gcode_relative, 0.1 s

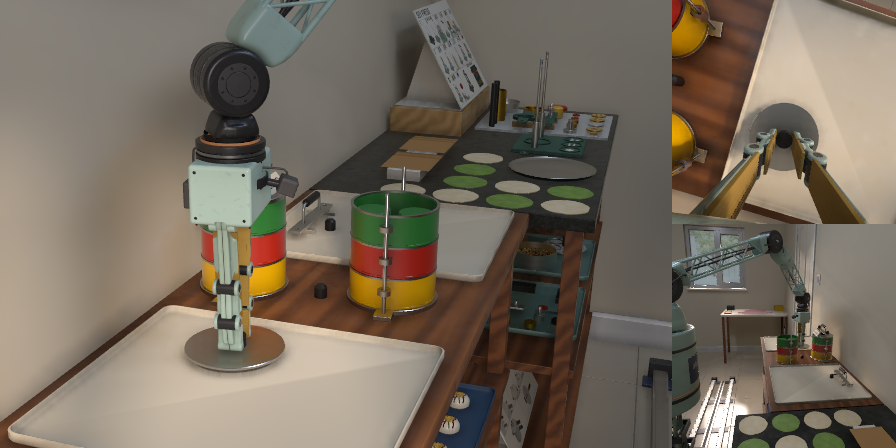R 756 605 42, 0 0 -100, -17 98 0, 30. Camera 265 1656 573, 30 -90 -31, -95 -32 2

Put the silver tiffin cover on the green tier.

G91 G1 X0.1 Y-0.6 Z4.7 A0.0 B0.0 C0.0 S22.4
